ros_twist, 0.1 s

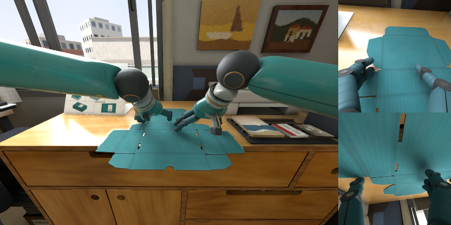R 564 -101 21, 54 12 -83, -9 99 9, 126, tips 0 -76 146, 12 74 147, -12 74 147. L 624 53 25, 72 -11 -69, -11 -99 5, 90, tips 0 54 146, 12 -53 147, -12 -53 146. Base. Head 0 23. Camera 199 0 231, 92 0 -39, 0 -100 0

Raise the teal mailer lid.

right_twist: {linear: {x: 0.000, y: 0.000, z: 0.000}, angular: {x: 0.00, y: 0.00, z: 0.00}}
right_gripper: {position: 0.126}
right_thumb: {thumb_x: 0.000, thumb_y: 0.000, thumb_z: 0.000}
right_index: {index_x: 0.000, index_y: 0.000, index_z: 0.000}
right_middle: {middle_x: 0.000, middle_y: 0.000, middle_z: 0.000}
left_twist: {linear: {x: -0.012, y: 0.012, z: 0.032}, angular: {x: -0.15, y: 0.00, z: 0.06}}
left_gripper: {position: 0.085}
left_thumb: {thumb_x: 0.000, thumb_y: -0.037, thumb_z: -0.001}
left_index: {index_x: 0.000, index_y: 0.034, index_z: 0.000}
left_middle: {middle_x: 0.000, middle_y: 0.039, middle_z: 0.010}
cmd_vel: {linear: {x: 0.000, y: 0.000}, angular: {z: 0.00}}
head: {pan: 0.00, tilt: 0.00}
